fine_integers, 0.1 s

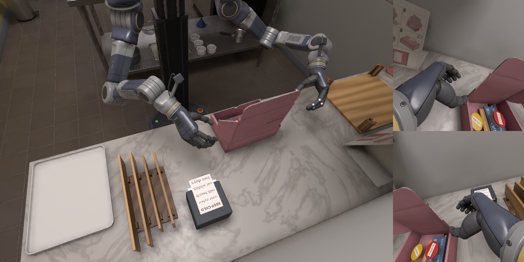R 581 -44 992, 16 83 -54, 98 -19 -1, 52, tips 15 13 124, 20 80 126, 4 81 125, -13 80 122, -28 83 109. L 560 331 993, 25 -81 -54, -95 -30 1, 52, tips 15 -13 124, 21 -80 125, 4 -80 125, -12 -81 122, -28 -83 109. Base. Camera 922 -232 1567, -52 20 -83, 33 94 3
58109,-4393,99230,-17921,-14681,-9755,5239,1503,1300,12435,2046,8026,12579,374,8052,12494,-1259,8043,12175,-2755,8300,10944,56030,33060,99347,18890,-13786,10280,5163,1505,-1350,12425,2071,-8007,12537,407,-8019,12501,-1224,-8070,12170,-2772,-8287,10925,0,0,0

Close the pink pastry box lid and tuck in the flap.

60423,-4497,99086,-15832,-16021,-8856,5233,1554,1319,12426,2043,8037,12580,377,8055,12490,-1257,8059,12177,-2698,8314,10876,58220,33228,99179,16905,-15233,9541,5174,1540,-1377,12426,2080,-8102,12508,410,-8024,12498,-1212,-8020,12126,-2777,-8302,10923,-6,1,1
